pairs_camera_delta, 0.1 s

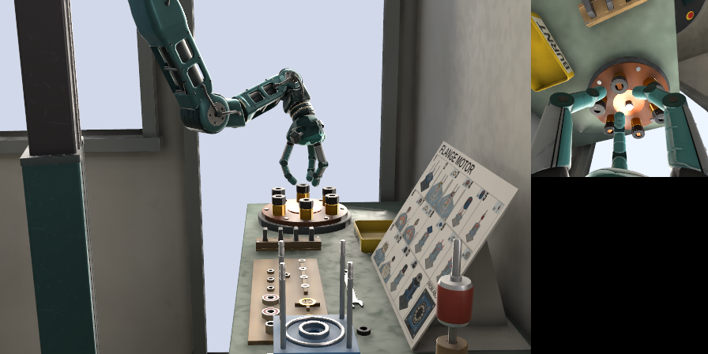R 103 4 1616, 1 97 23, -64 -17 75, 45, tips 0 -31 152, 27 15 152, -27 15 152. Camera 505, -2 -97 -23

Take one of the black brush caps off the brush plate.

position x=+0 y=+5 z=+1 rotation rx=+0.1 ry=+0.0 rz=+0.0 grip=+1 thumb thumb_x=+0 thumb_y=+0 thumb_z=+0 index index_x=+0 index_y=+1 index_z=+0 middle middle_x=+0 middle_y=+1 middle_z=+0
